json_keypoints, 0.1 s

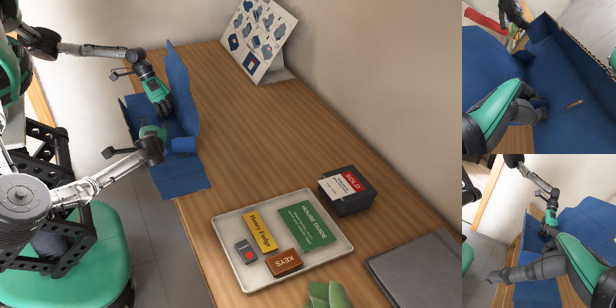R 369 -155 843, 8 31 -95, 23 92 32, 96, tips 82 -17 100, 26 141 100, 4 84 125, -12 78 122, -38 123 85. L 468 92 779, 22 2 -98, -16 99 -1, 0, tips 18 -40 123, 19 -53 126, 4 -50 125, -12 -48 121, -27 -48 109. Base. Camera 253 -933 1573, 32 65 -69, 91 -40 5
{"right": {"points": [360.1, -192.9, 956.8, 356.1, -208.4, 824.5, 382.3, -101.9, 862.1], "thumb": [82.0, -16.6, 100.4], "index": [26.3, 140.8, 100.4], "middle": [3.9, 83.9, 125.4], "ring": [-12.5, 77.9, 121.7], "little": [-38.5, 123.5, 84.8]}, "left": {"points": [441.3, 88.8, 896.0, 465.9, 101.4, 778.9, 469.1, 81.7, 779.1], "thumb": [18.0, -39.9, 123.1], "index": [19.2, -52.7, 125.6], "middle": [4.0, -50.3, 125.1], "ring": [-12.2, -48.1, 120.9], "little": [-27.2, -48.3, 109.0]}, "base": [0.0, 0.0, 0.000]}

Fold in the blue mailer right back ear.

{"right": {"points": [362.8, -191.0, 929.7, 362.7, -190.9, 796.4, 378.8, -87.7, 847.0], "thumb": [94.3, -13.5, 90.3], "index": [27.3, 145.6, 94.6], "middle": [4.0, 84.1, 125.4], "ring": [-12.3, 76.9, 121.7], "little": [-38.6, 123.4, 85.0]}, "left": {"points": [439.3, 90.6, 886.0, 462.3, 104.9, 768.7, 465.4, 85.1, 768.6], "thumb": [17.8, -58.7, 115.2], "index": [19.6, -40.0, 120.5], "middle": [4.4, -45.6, 122.1], "ring": [-12.1, -47.9, 120.3], "little": [-26.6, -47.9, 108.7]}}
